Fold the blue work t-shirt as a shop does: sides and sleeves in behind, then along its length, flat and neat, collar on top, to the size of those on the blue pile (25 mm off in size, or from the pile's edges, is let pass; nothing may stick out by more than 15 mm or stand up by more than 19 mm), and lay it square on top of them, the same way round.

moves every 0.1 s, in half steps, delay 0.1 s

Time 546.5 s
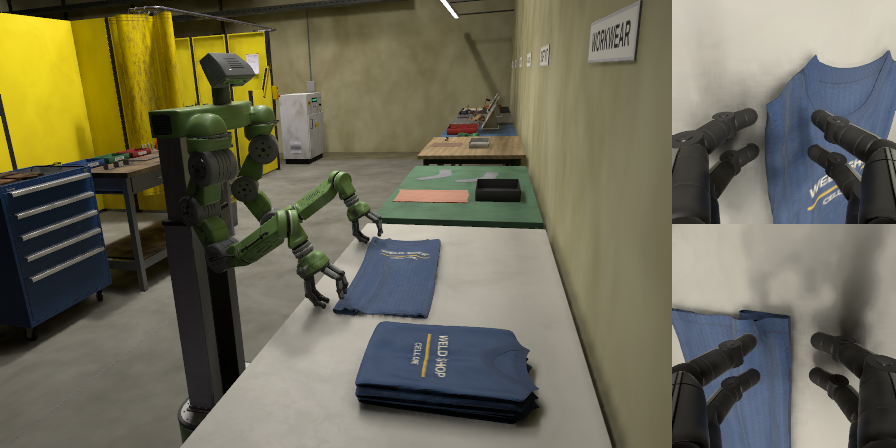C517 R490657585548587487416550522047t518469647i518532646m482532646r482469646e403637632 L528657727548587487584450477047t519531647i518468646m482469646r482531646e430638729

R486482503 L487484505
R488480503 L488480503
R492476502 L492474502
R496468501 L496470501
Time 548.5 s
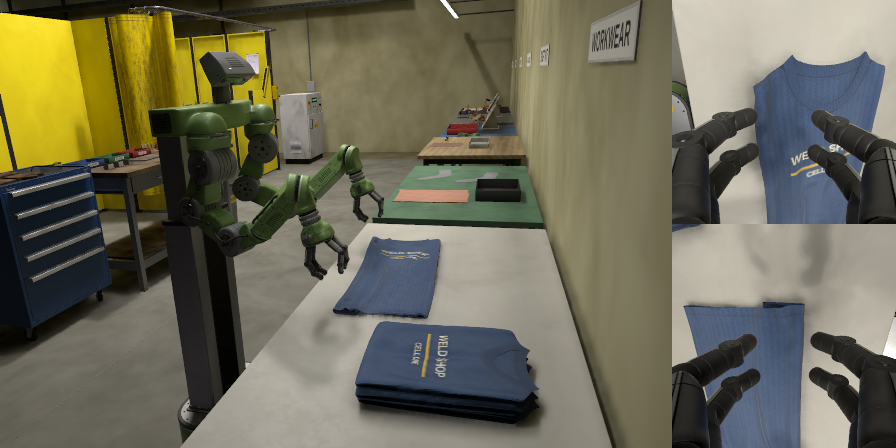C517 R491636585533594491409534524047t518469647i518532646m482532646r482469646e416622624 L529636727533594491591465476047t519531647i518468646m482469646r482531646e445622729

hold
B500498502
B498493509
B496486519
B495477530
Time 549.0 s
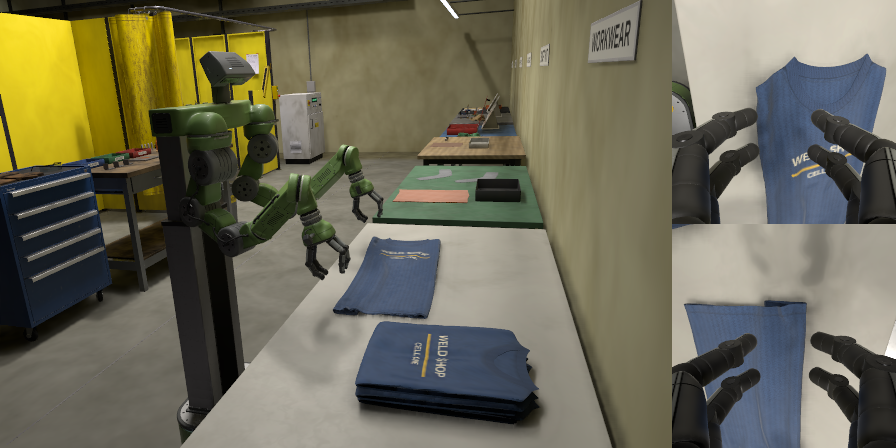C517 R492636586533594492409534523047t518469647i518532646m482532646r482469646e417622623 L528637728533594491591465477047t519531647i518468646m482469646r482531646e444622729

B494469539
B492462548
B491457557
B490451564
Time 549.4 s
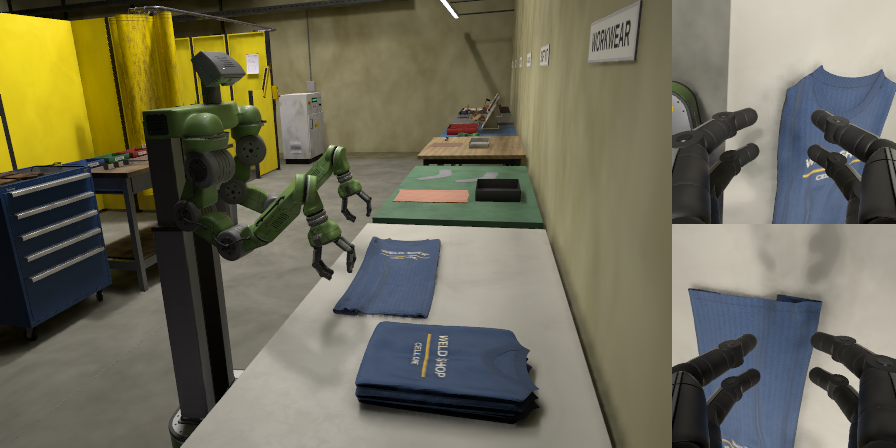C517 R497636585534594496407534511047t518469647i518532646m482532646r482469646e418622615 L515636731534594496593465488047t519531647i518468646m482469646r482531646e434622723

B489446570
B489442575
B489439579
B489437582
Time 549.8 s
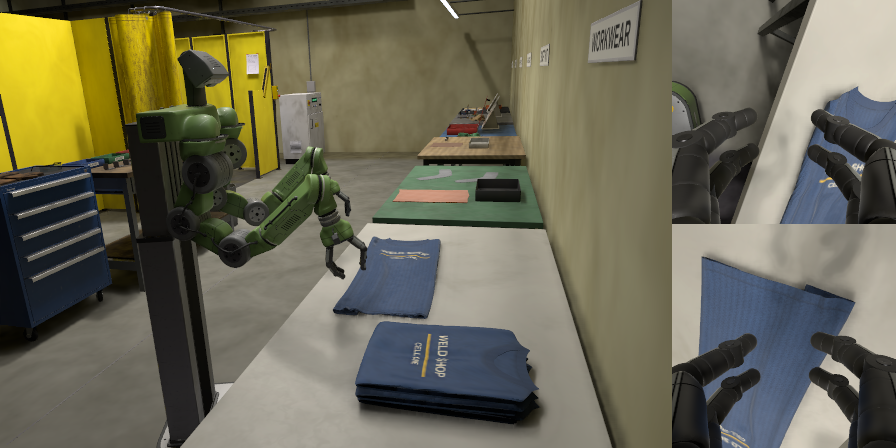C517 R506636587534594503406534492047t518469647i518532646m482532646r482469646e422622600 L493636734535594503593465508047t519531647i518468646m482469646r482531646e416622709

B489436583
B489437583
B489438581
B489440579
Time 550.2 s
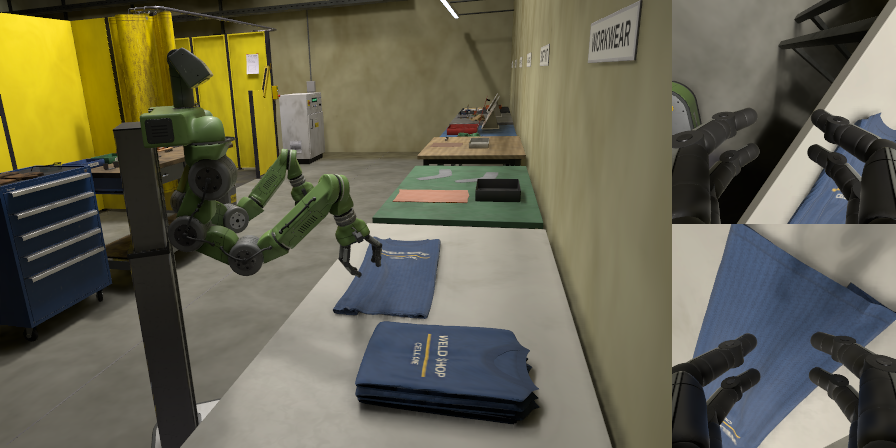C517 R516636591532594511411534469047t518469647i518532646m482532646r482469646e432622584 L468636731533594511589465531047t519531647i518468646m482469646r482531646e400622689

B489442575
B490447569
B490451563
B491457556
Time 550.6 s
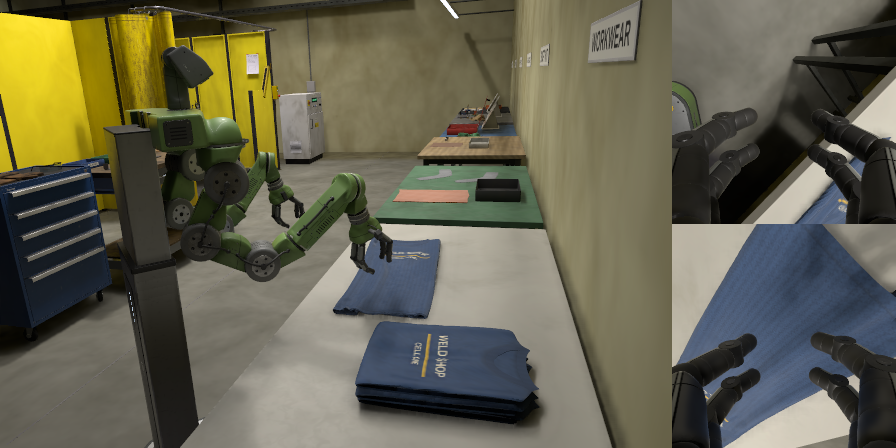C517 R524636597529594518420534451047t518469647i518532646m482532646r482469646e444622572 L448636723530594518580465549047t519531647i518468646m482469646r482531646e389622667

B492464547
B494471538
B495479528
B497486519
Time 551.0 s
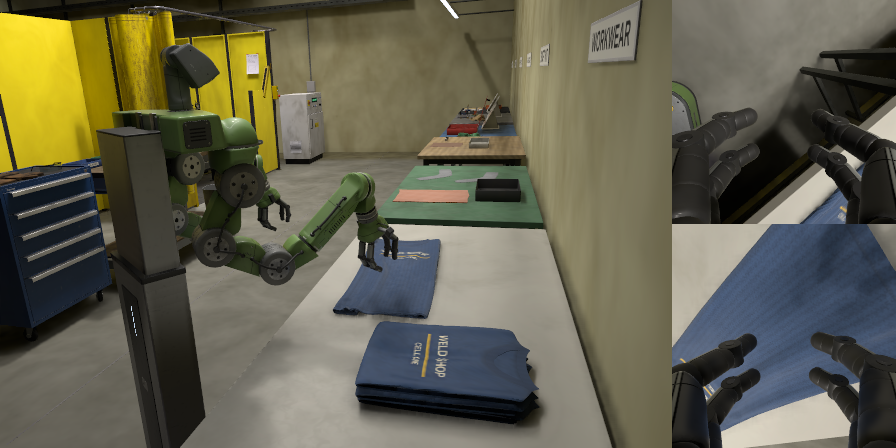C517 R529636601526594522427534441047t518469647i518532646m482532646r482469646e453622565 L436636716527594522573465559047t519531647i518468646m482469646r482531646e385622651

hold
hold
hold
hold
